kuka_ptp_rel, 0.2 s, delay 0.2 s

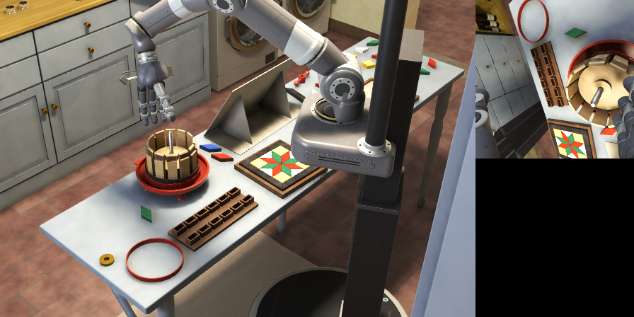R joints -13 47 -30 86 9 101 -11, 583 34 1065, -34 41 -85, 54 -66 -53, 152, tips 0 -104 170, 30 101 172, 0 101 171, -30 101 171. Torso joints 875. Base. Camera -69 1643 2147, 20 -79 -58, -97 -25 1

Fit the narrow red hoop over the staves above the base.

PTP_REL {A1 -7.83, A2 -0.52, A3 -1.77, A4 4.64, A5 5.67, A6 -9.08, A7 5.90}
SET_torso({t1 1.0})
